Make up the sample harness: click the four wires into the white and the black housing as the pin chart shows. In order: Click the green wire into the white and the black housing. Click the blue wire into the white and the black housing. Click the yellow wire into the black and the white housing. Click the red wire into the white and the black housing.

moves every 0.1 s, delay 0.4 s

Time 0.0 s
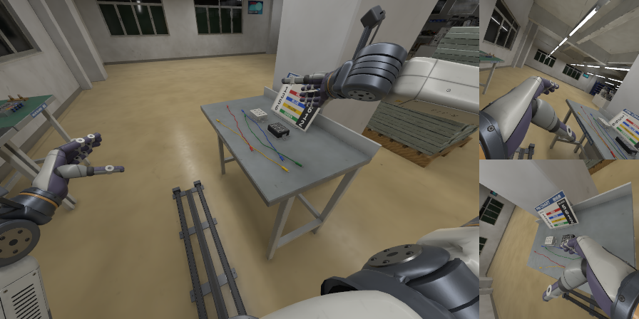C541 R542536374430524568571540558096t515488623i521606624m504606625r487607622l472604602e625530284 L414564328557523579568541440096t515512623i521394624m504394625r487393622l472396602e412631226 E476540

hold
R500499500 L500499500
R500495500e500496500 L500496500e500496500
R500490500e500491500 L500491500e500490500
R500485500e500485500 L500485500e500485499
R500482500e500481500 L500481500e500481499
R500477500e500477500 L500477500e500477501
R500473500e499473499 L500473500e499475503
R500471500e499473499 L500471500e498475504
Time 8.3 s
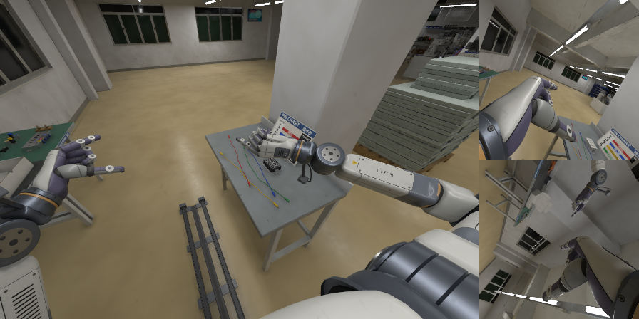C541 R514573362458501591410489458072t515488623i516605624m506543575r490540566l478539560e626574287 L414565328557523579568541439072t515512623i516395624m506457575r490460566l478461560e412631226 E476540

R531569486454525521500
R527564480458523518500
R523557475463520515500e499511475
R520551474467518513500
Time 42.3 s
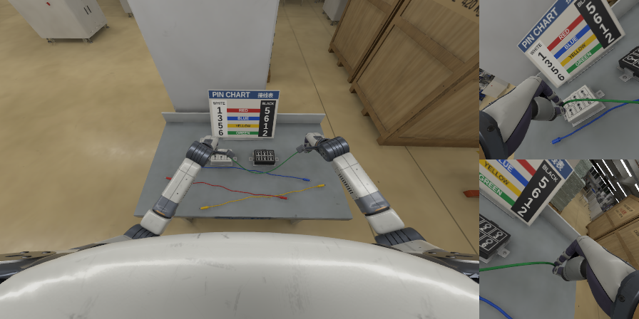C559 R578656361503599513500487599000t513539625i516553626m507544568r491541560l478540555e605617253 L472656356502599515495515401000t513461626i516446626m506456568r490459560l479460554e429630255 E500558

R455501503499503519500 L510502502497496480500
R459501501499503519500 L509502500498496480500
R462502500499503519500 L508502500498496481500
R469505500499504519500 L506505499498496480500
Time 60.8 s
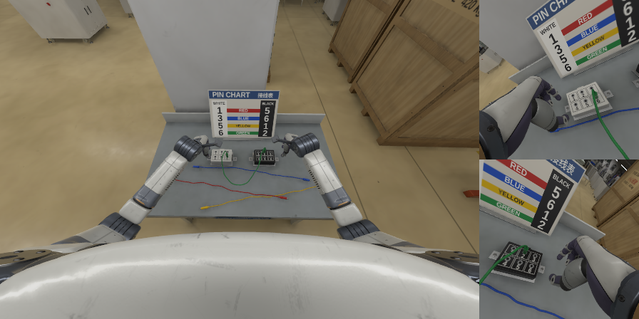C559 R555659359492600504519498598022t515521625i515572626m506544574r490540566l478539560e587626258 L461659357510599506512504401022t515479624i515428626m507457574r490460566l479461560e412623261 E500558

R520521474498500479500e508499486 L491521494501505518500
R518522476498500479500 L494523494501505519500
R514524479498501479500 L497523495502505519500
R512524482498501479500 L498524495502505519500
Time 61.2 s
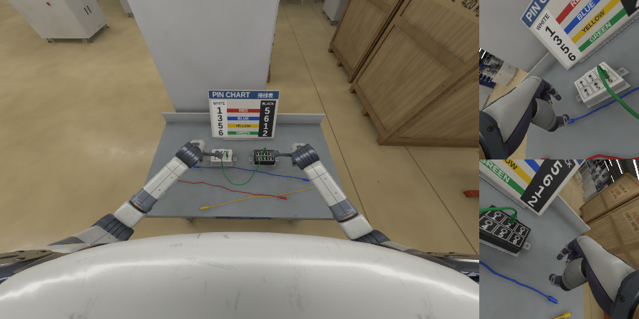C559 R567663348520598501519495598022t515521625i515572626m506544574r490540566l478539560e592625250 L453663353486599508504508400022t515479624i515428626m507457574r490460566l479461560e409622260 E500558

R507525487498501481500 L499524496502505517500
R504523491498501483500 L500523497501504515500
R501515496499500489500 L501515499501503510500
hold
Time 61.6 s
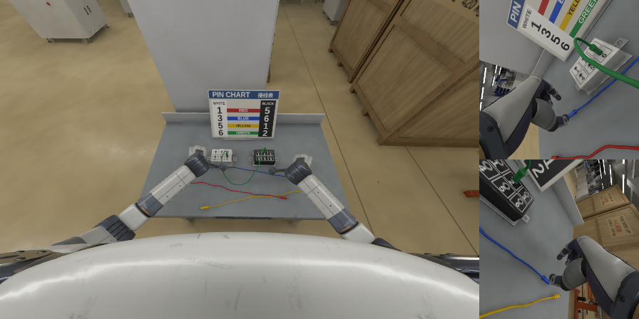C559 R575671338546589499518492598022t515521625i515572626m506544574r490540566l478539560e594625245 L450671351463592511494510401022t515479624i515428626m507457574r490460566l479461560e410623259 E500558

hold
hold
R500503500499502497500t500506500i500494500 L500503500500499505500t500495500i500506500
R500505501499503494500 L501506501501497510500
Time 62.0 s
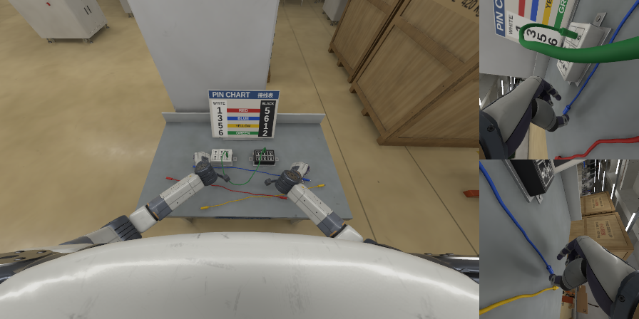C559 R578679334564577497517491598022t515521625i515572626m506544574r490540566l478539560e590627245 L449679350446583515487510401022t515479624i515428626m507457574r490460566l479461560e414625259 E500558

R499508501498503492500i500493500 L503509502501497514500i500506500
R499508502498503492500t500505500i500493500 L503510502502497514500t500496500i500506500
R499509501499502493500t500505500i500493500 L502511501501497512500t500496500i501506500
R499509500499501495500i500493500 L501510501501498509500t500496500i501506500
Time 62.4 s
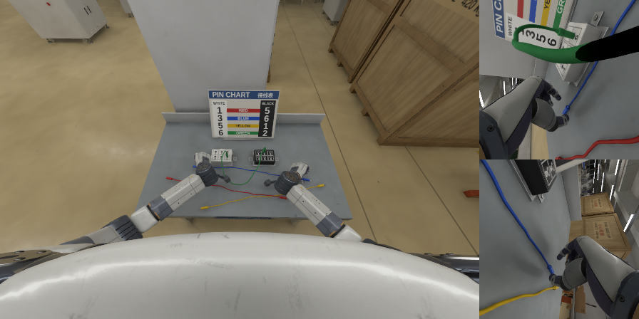C559 R578679334565576497516490598022t515521625i515572626m506544574r490540566l478539560e589627245 L449679350445582516487510401022t515479624i515428626m507457574r490460566l479461560e415625260 E500558

R500508499t500505500i501493500 L501508501501499505500t500496500i501506500
R500506500t500505500i501493500 L500505500t500496500i500506500
Rt500505500i501493500 L500504500t500496500i500506500
R499503500500501500500t500505500i501493499 L499504499t501495500i501506500
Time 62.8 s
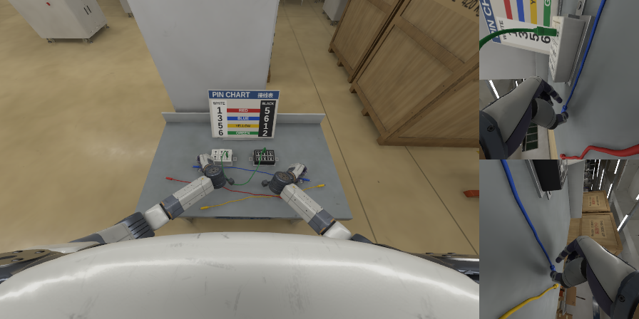C559 R578682335572569492520491598009t515529625i515563626m506544574r490540566l478539560e584629248 L449682350430570514489509401011t515472624i515437626m507457574r490460566l479461560e423627262 E500558

R500503500t500505500i501493498 L499504500t502495500i501506499
R500504500t501505500i501494498 L499505500t502495500i501507499
Rt502504499 Lt502495500i501506498
Rt502508497i501491497m500500497r500500498l501500498 Lt502494500
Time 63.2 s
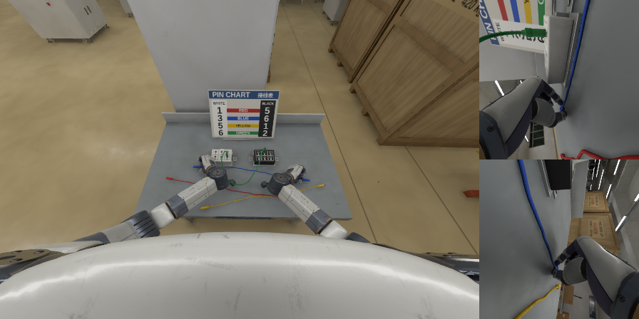C559 R578684335574567491520491598000t515535625i516555626m506544574r490540566l478539560e583629249 L449684351427567514490510401003t514468624i516443626m507457574r490460566l479461560e426627264 E500558

Rr500500497l501500497 Lt503499500
Rm500500497
Rm500500497r500500497l500500497
Rm500500497r500500497 L500504499e499499503
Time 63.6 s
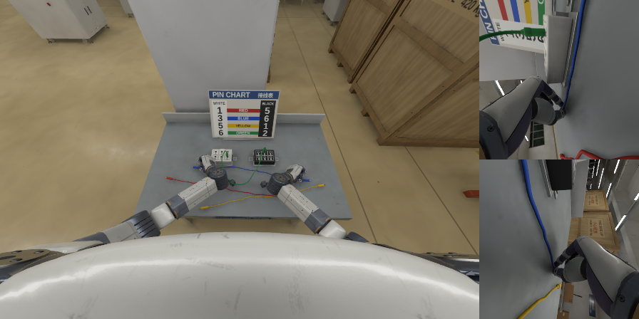C559 R578685335574567491521491597000t513538625i517552626m506544574r490540566l478539560e582629250 L449685351427567515490510401000t513464625i516447626m507457574r490460566l479461560e426627264 E500558

R500498500m500500497l500500498 L500499499t503494499i501504499
R500492500m500500497r500501498l500501498 L500494499t503491498i501507498m500500497r500500497l500500498
R500487500m500500497r500501498 L501489500l501500497
R499485500t502505499i501494498m500500499 L502486500t503493498i501505498m500500497
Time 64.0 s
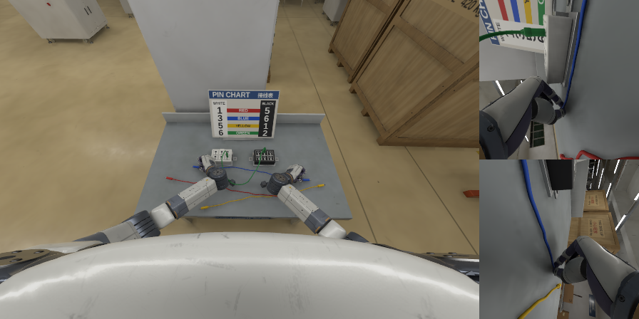C559 R578685335574567491521491597000t513538624i517551626m506544571r490540563l479539557e582629250 L449685351427567515490510401000t513464625i516448626m507457574r490460566l479461560e426627264 E500558

R499490500r500501500 L502489499m500500497r500500497l501499498
Rm500500501 Ll500499498
Rm500500501l500500501 Lt502493498r499499498
R500500501m500500501
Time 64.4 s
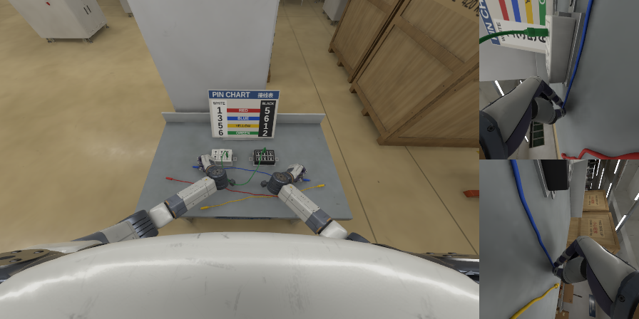C559 R578682334574567491520491597000t514538624i517551625m506544566r490541560l479540554e583629249 L449683350427567514490510401000t513464625i517448626m507457572r491460564l479461558e424627264 E500558

Rm500500501
L500500500r500499500
R500499500500500501500 L500499500500500499500
R501495500501499507500 L499495501499499493500
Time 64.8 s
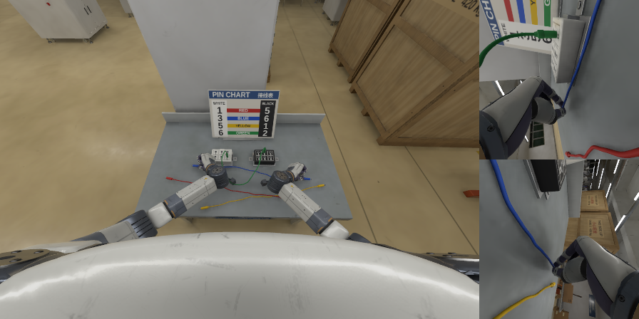C559 R577680335574567491520491597000t514538624i517551625m506544567r490541560l479540554e583629249 L450680350427567514490510401000t513463625i517447626m507457569r490460561l479460555e424627264 E500558

R502490501503499515500e518495491 L498490502499498486500
R503483504504499520500 L497483504500498480500
R501478508503499521500 L498478506500498479500
R501473513503498521500 L498473510500498479500
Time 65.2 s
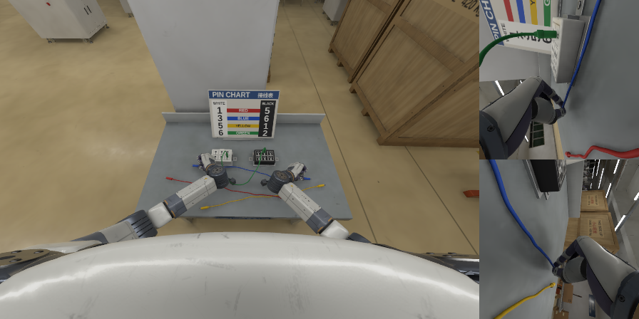C559 R577679335574567491521491597000t514538624i517551625m506544568r490541560l478540555e583629249 L450680351427567514490510401000t513463625i517447626m507457569r490459561l479460555e424627264 E500558

R500471517503498521500 L499471513499498479500
R499471521503499521500 L502470515499498479500
R495471523503499521500 L506471517500498479500e490493508
R490473524503499520500 L510473518500498479500
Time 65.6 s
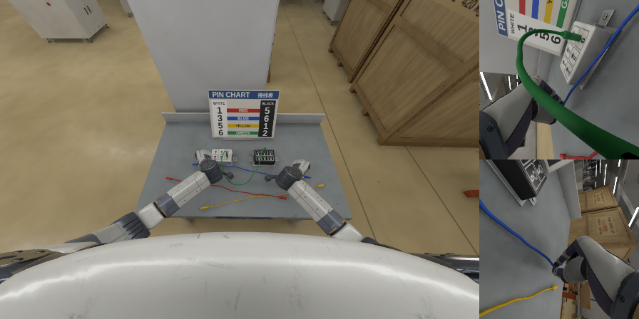C559 R577675336557582494521492597000t514538624i517551625m506544568r490541560l478540555e590627246 L449675352443582512494511401000t513463625i517447626m507457569r490459561l479460555e418626262 E500558

R486475525504499520500 L513475518500498479500
R481481524503499520500 L518480517499498479500
R478485524503499521500 L521484517500498479500
R475491522503499521500 L523491516500498479500
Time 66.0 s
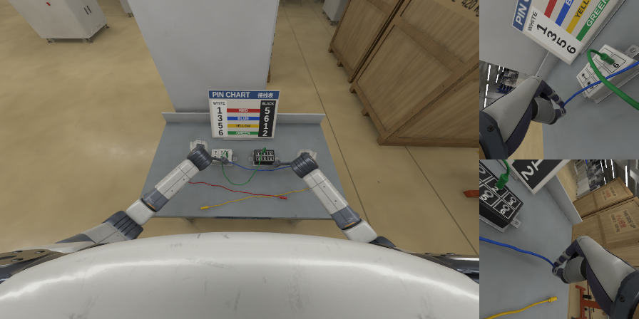C559 R576664343533594498521494598000t514538624i517551625m506544568r490541560l478540555e595625247 L451665357467594510500511401000t513463625i517447626m507457569r490459561l479460555e414624263 E500558

R474496520504499521500e492501509 L525495514500498479500
R473499516504499521500e492502505 L526499511500498479500
R473500512503499521500 L526500508500498479500
R473501507503498521500 L526502505500498480500
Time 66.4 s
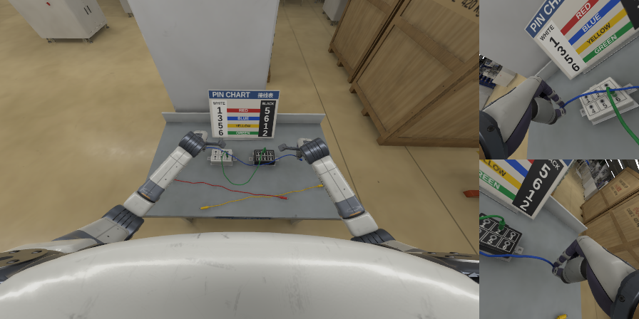C559 R568656353507600503521496598000t514538624i517551625m506544568r490541560l478540555e593624253 L458657364494599509505510401000t513463625i517447626m507457569r490459561l479460555e415622267 E500558

R473502503503498521500 L525501502500498479500
R475503501503499520500 L523502500500498479500
R478503500503499520500 L520503499500499479500
R482506500504499521500 L517507499499499479500
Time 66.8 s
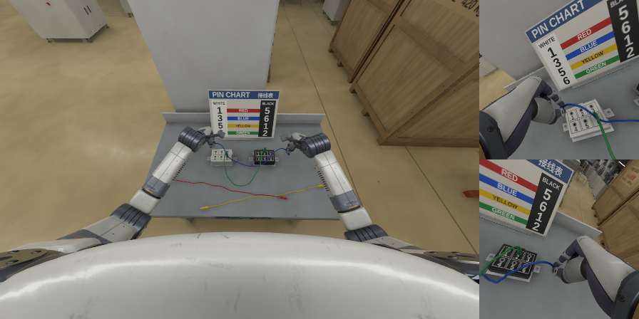C559 R558655359483598506521497598000t514538624i517551625m506544568r490541560l478540555e590625255 L468655368518598510510508401000t513463625i517447626m507457569r490459561l479460555e420624268 E500558

R487511499503499520500 L512511500499498480500
R493517499503499516500 L507518500500498484500
R497519500502500510500 L503519500500499490500
R500515500501500505500 L500514500500499495500
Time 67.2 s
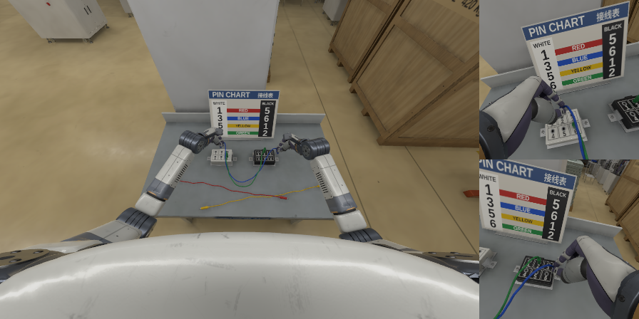C559 R546656361454588509519499598000t514538625i517551625m506544568r490541560l478540555e586627253 L479656369546588510514504401000t513463625i517447626m507457569r490459561l479460555e424626265 E500558

L500506500
hold
hold
L500500499
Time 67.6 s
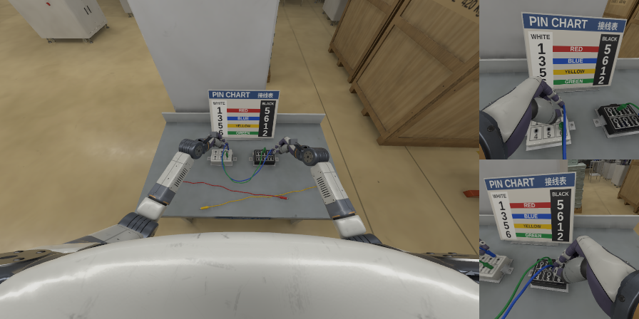C559 R542661361436576512518500598000t514538625i517550625m506544568r490541560l478540555e586628250 L483661369564576511517500401000t513463624i517447626m507457569r490459561l479460555e425627263 E500558

hold
hold
hold
hold
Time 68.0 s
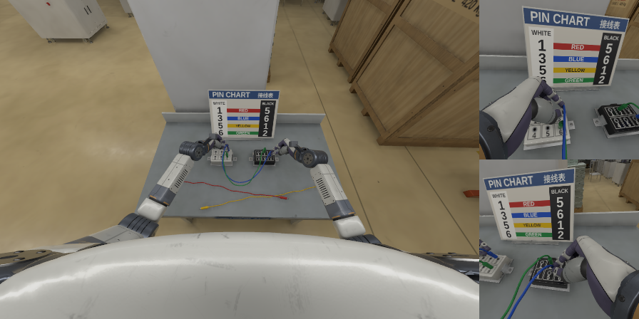C559 R542662361435575512518500598000t514538625i517550625m506544568r490541560l478540555e586628250 L483662369565575511517500402000t513463624i517447626m507457569r490459561l479460555e425627262 E500558

R501502499 L499501500
R503504498 L498503500
R504505498 L497504500
R503504500 L497504501
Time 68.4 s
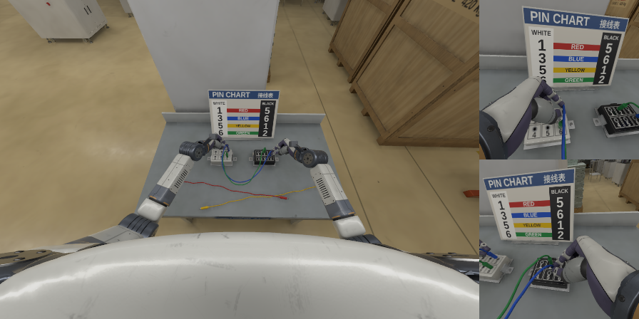C559 R542662361435575512518500598000t514538625i517550625m506544568r490541560l478540555e586628250 L483662369565575511517500402000t513463624i517447626m507457569r490459561l479460555e425627262 E500558

R503503501 L498503501
R502503501 L498503502
R503503500 L498503501
R502503500500500499500 L497502501500501501500
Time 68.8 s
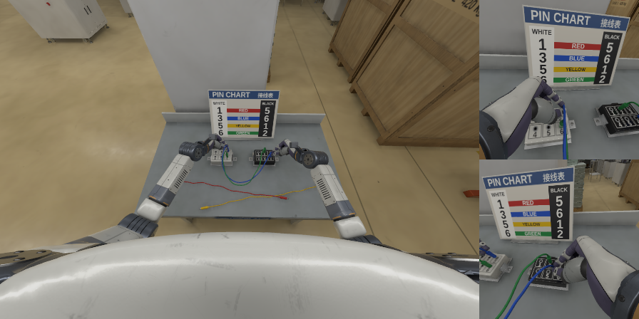C559 R543663360435575512518500598000t514538625i517550625m506544568r490541560l478540555e586628249 L482663369565575511517500402000t513463624i517447626m507457569r490459561l479460555e425627262 E500558

R502502500499500496500 L497502500499501504500
R500501501498500492500 L499501500499500509500
R495500503497500487500 L505501500498500513500
R490500505497500485500 L511500501497500515500
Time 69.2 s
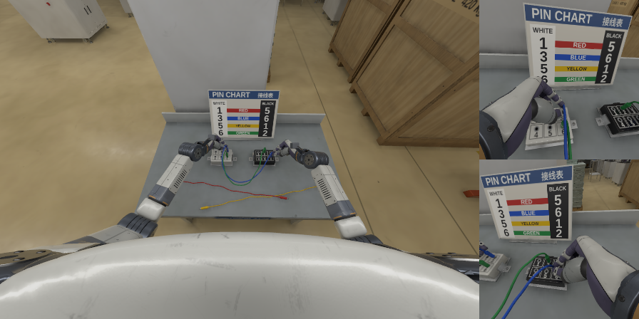C559 R543665360435575512518500598000t514538625i517550625m506544568r490541560l478540555e587628249 L482664369565575511517500402000t513463624i517447626m507457569r490459561l479460555e424627262 E500558

R492500508497500483500 L511501505497500516500
R496501510497500483500 L506502509497500517500i500507498m500500499r500500499e508493521
R501502507497500483500 L501503507497500517500t502492498e499490522
R501502502497500485500t500505498i501495498 L497504502497500517500i501508498m500499498l500499499e497491518
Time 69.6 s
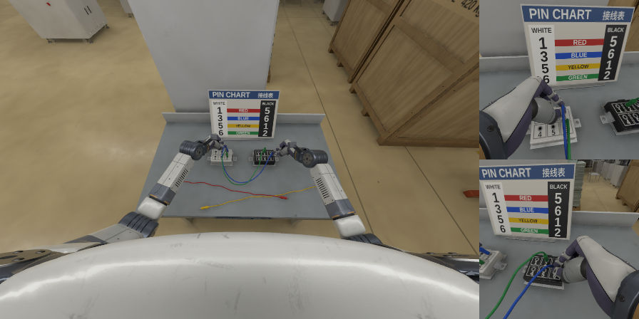C559 R544665361442581510518500598000t515538625i517550625m506544568r490541560l478540555e586628251 L481665369558581510517500401000t513463624i517447626m507457569r490459561l479460555e425627264 E500558

R500502498497500488500t500506498l501500499 L498505498497500513500t503491498r500499498l500499498
R498502498498500492500t500507498i501493498m500500499r499500499 L500505497498500509500m500499498
Ri501495498m500500498l500501499 L502506498
R499502501500500498500t501507498r500501499l500501499 Lt502490497i501507497
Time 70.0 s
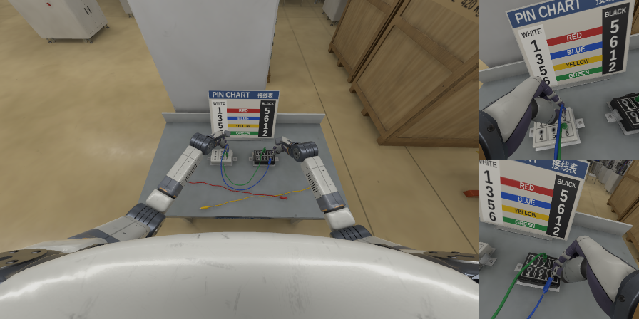C559 R542665363461592507518500598000t515539624i517548625m506544568r490541560l478540555e581628256 L483665371540592507516500401000t513463625i516448626m507457568r490459560l479460555e429625270 E500558

Rt501505499i500499500m501500500
Rt501505499i500501500m500500502r500500502l501499502
Rt501505499m500500504r500499503
Rt500504499i500501500m500500504r500499504l500499503
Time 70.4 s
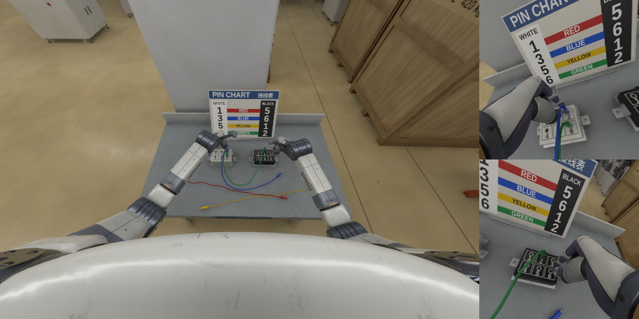C559 R543666363473596505518500598000t515538625i517548625m506544567r490541559l479540554e579628258 L483665371527596505517500401000t513464625i517449626m507455566r490458559l478459553e430624274 E500558

Rm500500504r500499503l500499503
R500501501
Rt500503499r500500502
Rm500500501r500500501
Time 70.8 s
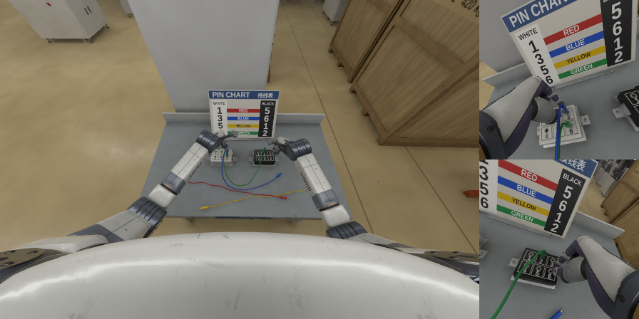C559 R543666363473596505518500598000t515538625i517549625m506544568r490541561l479540555e579628258 L483665371527596505517500401000t513462624i517447626m507455566r490458559l478459553e430624273 E500558

Ri500502500
Ri500501500
Rt501504498
hold
Rt500505499
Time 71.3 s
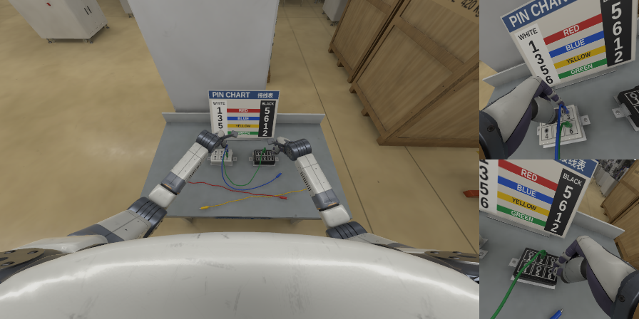C559 R543667363473596505518500598000t514537625i517548625m506544572r490541564l479539558e579628258 L483665371527596505517500401000t513462624i517447626m507455566r490458559l478459553e430624273 E500558

Rt500506498i500499499m500500499r500500499l500501499
Rm500500497r500500498l500501498 L499506500t502493498i501508498
Rt501505499i500501500 L499508499
Rt501505499i501501500 L499509499t502494498i500507498m500501501r500500501l500500501
Rm500500499r500500499 L499511499t502493498i500505498m500501502
Rt500504498i500502500 L499512499r500500502l500501502
Rm500500501 L499513499t502492499m500500502
L499513499i501504499
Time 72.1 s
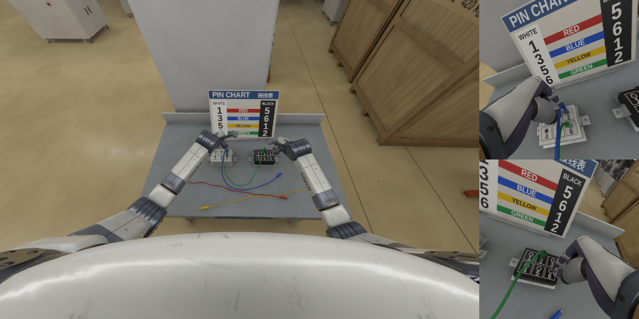C559 R543667363473596505518500598000t514537624i517548624m506544570r490541563l478540556e579628258 L483665371527596505517501401000t513463625i517448626m507455566r490458559l478459553e430624273 E500558

Rt501505499i500501500m500499500 L499513499t502491498m500500502r500501501l501500501e497499501
Rt501505499m500500499 L499515498e494498502
Rr500500499l501500499 L498516498e493498503
L499517498r500500501e495499502
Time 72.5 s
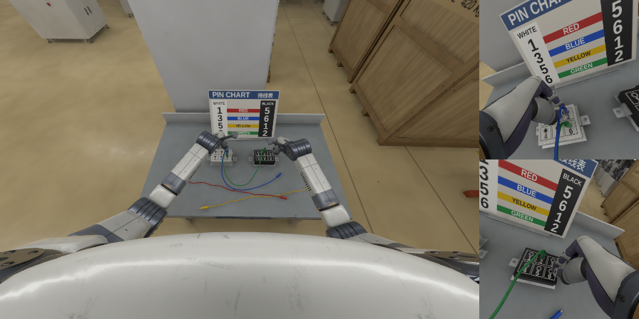C559 R543667363473596505518500598000t514537624i518548625m506544570r490541562l478540556e579628258 L483667371528596505517501401000t513465625i517450625m507456568r490458561l478460555e430624273 E500558

Rm500500499 L500514499t501493499e498500500
Rr500501499
hold
hold
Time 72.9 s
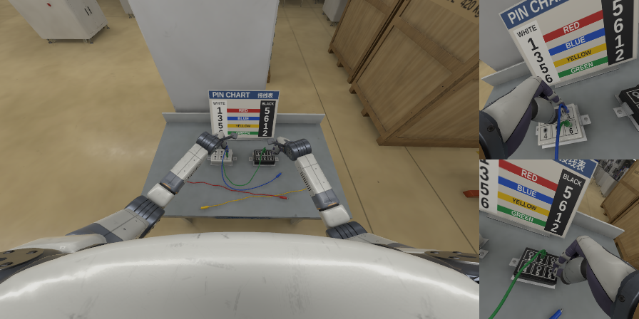C559 R543666363473596505518500598000t514537624i518548625m506544569r490541561l479540555e579628259 L482668372528596506517501401000t514463625i517448626m507456570r490459561l479460556e428623275 E500558

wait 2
Rt500504498 L500511499t502492498i501508498
Ri500502500 L500508499t502490497i501509497m500500499r500500499l500500499
Ri500502500 L500505499i501510497m500500498r500499498l500500498
Ri500502500 L500502499m500500497r500500497
Ri500502500 L500499499r499499498l500499498
Ri500502500 L501498499m500499498r499499498
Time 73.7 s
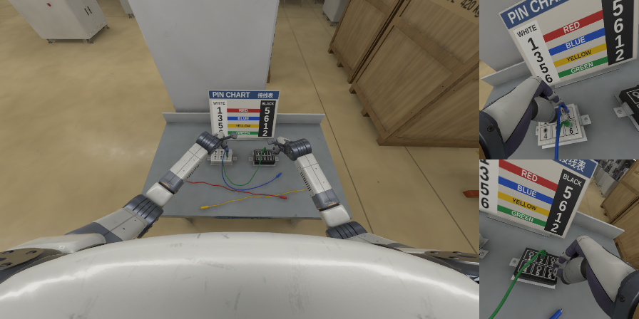C559 R543666363473596505518500598000t514537624i518548625m506544568r490541560l479540555e579628259 L482668372528596506517501401000t514462625i517447626m507456570r490459562l479460556e427623275 E500558

Ri500502500 L501498499
Ri500502500 Lt501492498
Ri500502500 Lt501492498i501507498
Ri500502500
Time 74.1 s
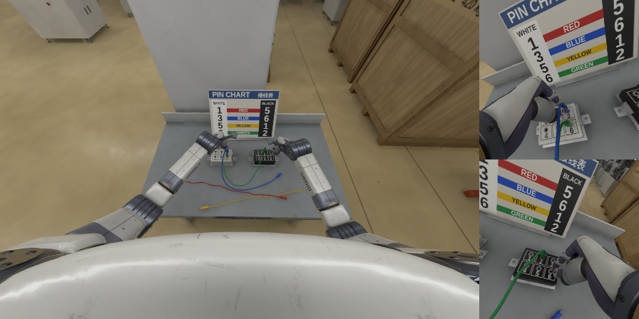C559 R543666363473596505518500598000t514537624i518548625m506544568r490541560l479540555e579628258 L482667371527596504517500401000t514462625i517448626m507456567r490459559l479460554e427622274 E500558

Ri500502500 Li501508497
Ri500502500 Li501508497
Rt500503499i500503500 Lt502493499i501507498m500501501r500500501
Rt500497500i500509502m500500502r500499502l500500501 Lr500501501l501501501
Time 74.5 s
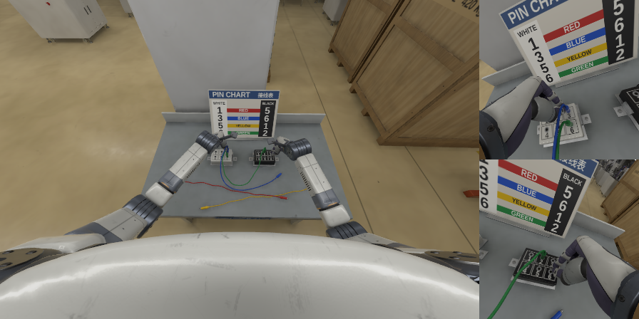C559 R543666363473596505518500598000t514537624i518548625m506544568r490541560l479540555e579628258 L482667370527596504517500401000t513460625i517451625m507455566r490458558l478459553e427622274 E500558

Rt500487500i499520502m500500504l500499503 Lm500501502
Rt500482500i498527501m500500506r499501503l500499504 Lr500500501
Ri497521499r499501503l500499504 Lr500500501l500500501
Rt500492501i498511499r500500502l500500502
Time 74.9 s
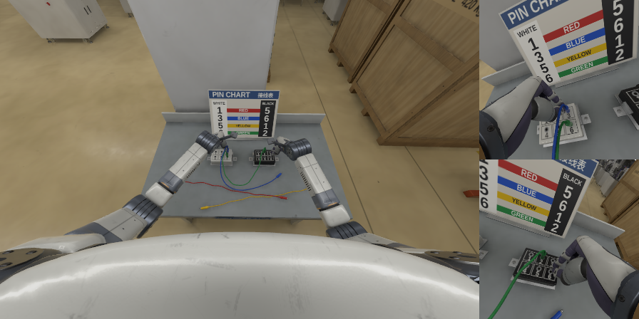C559 R543666363473596505518500598000t514537624i518548625m506544568r490541560l479540555e579628258 L482667370527596504517500401000t513459625i517449625m507455566r490458559l478459553e427623274 E500558

Rt501498500 Lt502492497i501508497
Ri500499500r500499501 Lt503491497r500500499
R501499500t501501500 Lt503490497i502509497m500499499l501500499
R504495499t500501500r500499501 Lm500499498
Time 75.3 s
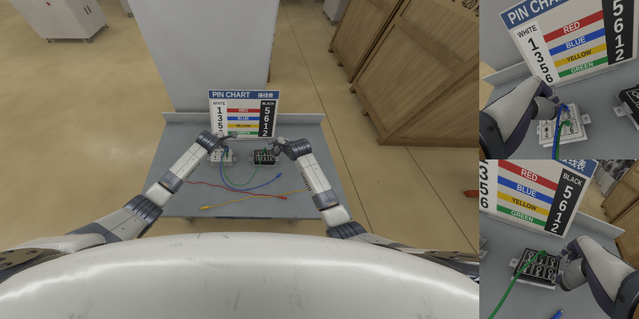C559 R543666363473596505518500598021t514521624i517572626m506543574r490542564l479539559e579628258 L482667370527596504517500401000t513460625i517450625m507457568r490459560l479460554e427623274 E500558

R509489496i499499500 Lr500499499l500499498
R514484491501498498500t500501500 Lr500499499
R517482487501496495500 Lm500500499
R514485485503492491500 Lr500500499
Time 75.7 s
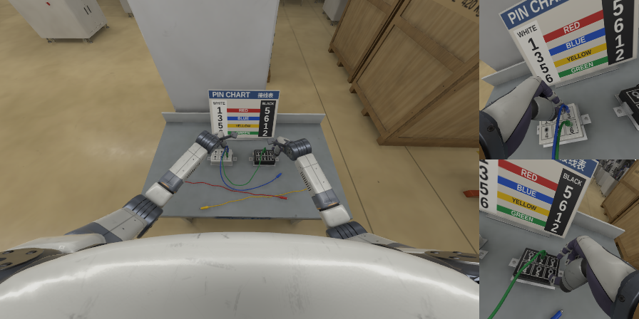C559 R543666363473596505518500598024t515520624i516574626m506544574r490540565l478539559e579628258 L482667370527596504517500401000t513460625i517450625m507456567r490459560l479460554e427622274 E500558

R508491484504489488500t500501500
R503498484506488485500
R501501484506487484500
R499505482506487484500
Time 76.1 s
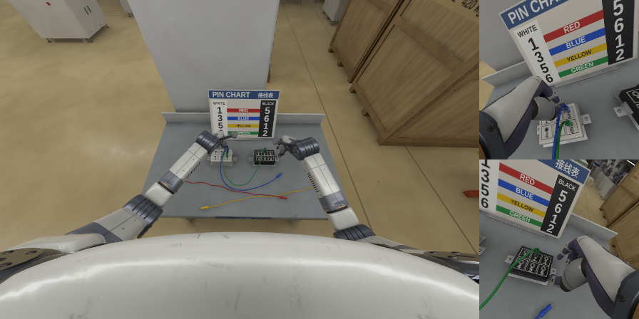C559 R548660359477597505515498599023t515520624i515573626m506544574r490540566l479539559e584628256 L482667370527596504517500401000t513459625i518450625m507455566r490458559l478459553e427622274 E500558

R498507481506487485500
R496510480506487485500
R496511481506487485500
R495513481505487484500
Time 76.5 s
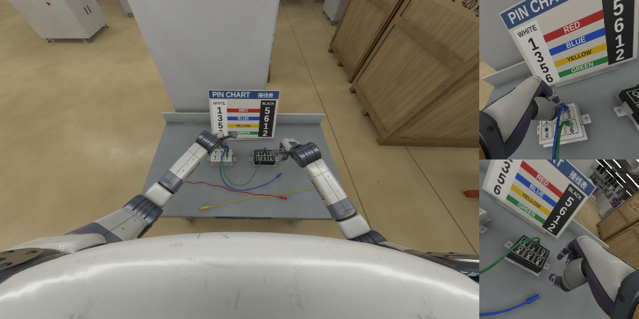C559 R550659353495599510497489599022t515521624i515573626m506544574r490540566l479539559e590626251 L482667370527596504517500401000t513459625i518450625m507456565r490458558l478459553e427622274 E500558

R494515481505487485500
R494516482505487485500
R494518482506487485500
R494518484506487484500
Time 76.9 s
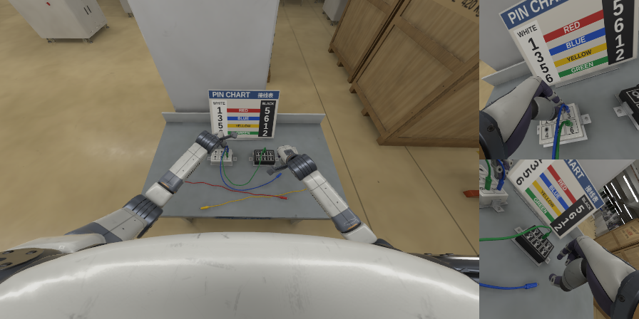C559 R549663346512597519478484596022t515521624i515573626m506544574r490540566l479539559e594625245 L482667370527596504517500401000t513459625i518450625m507456565r490458558l478459553e427622274 E500558

R494519485506487484500
R495518488506487485500
R495519489506487485500
R496519491505488486500
